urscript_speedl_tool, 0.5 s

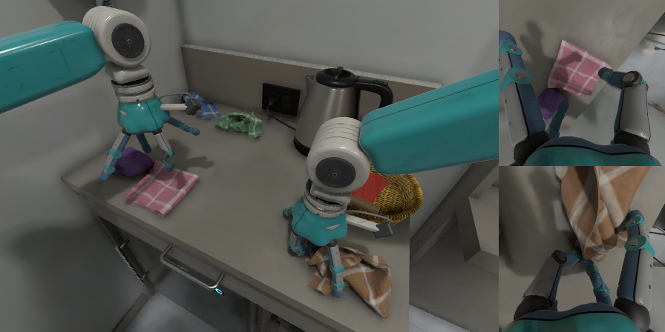R 107 388 220, 0 100 1, -92 0 -38, 0, tips 0 -6 123, 79 0 120, 0 8 123, -83 0 119. L -182 296 365, 0 100 0, 73 -1 -69, 67, tips 0 40 123, 97 0 108, 0 -40 123, -96 0 108. Base. Head 13 41. Camera 531, 0 66 75, 100 0 0

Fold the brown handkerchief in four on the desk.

speedl(in_tool([-0.001, 0.000, -0.012, 0.00, 0.00, 0.00]), a=5) # right
rq_move(255) # right
set_thumb([0.000, 0.000, 0.000]) # right
set_index([-0.005, 0.000, 0.002]) # right
set_middle([0.000, 0.000, 0.000]) # right
set_ring([0.013, 0.000, 0.006]) # right
speedl(in_tool([0.000, 0.000, 0.000, 0.00, 0.00, 0.00]), a=5) # left
rq_move(120) # left
set_thumb([0.000, 0.000, 0.000]) # left
set_index([0.000, 0.000, 0.000]) # left
set_middle([0.000, 0.000, 0.000]) # left
set_ring([0.000, 0.000, 0.000]) # left
set_base([0.000, 0.000, 0.000])
set_head([0.00, 0.00])
